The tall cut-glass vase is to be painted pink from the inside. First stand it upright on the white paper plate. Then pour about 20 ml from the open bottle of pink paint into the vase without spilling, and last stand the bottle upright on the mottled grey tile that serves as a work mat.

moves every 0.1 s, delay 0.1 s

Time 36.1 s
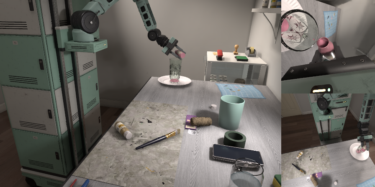C522 R567571590578555470560421513033e481464612

hold
hold
hold
hold
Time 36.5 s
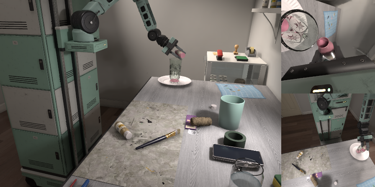C522 R567571590578555470560421513033e481464612

hold
hold
hold
hold
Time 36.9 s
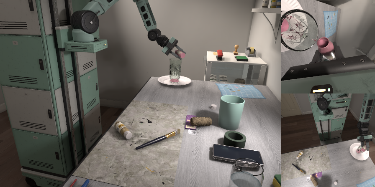C522 R567571590578555470560421513033e481464612

hold
hold
hold
hold
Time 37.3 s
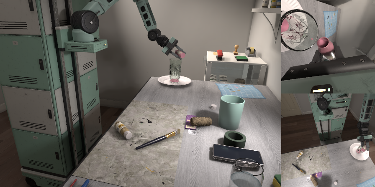C522 R567571590578555470560421513033e481464612

hold
hold
hold
hold
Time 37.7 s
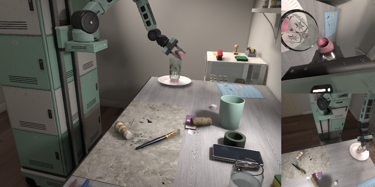C522 R567571590578555470560421513033e481464612

hold
hold
hold
hold
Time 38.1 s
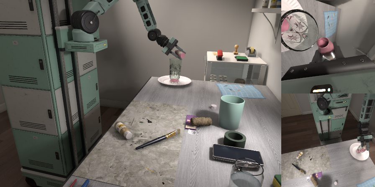C522 R567571590578555470560421513033e481464612

hold
hold
hold
hold
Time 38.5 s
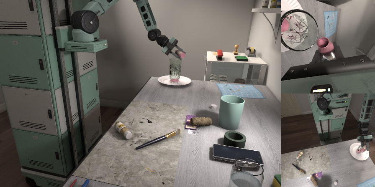C522 R567571590578555470560421513033e481464612

hold
hold
hold
hold
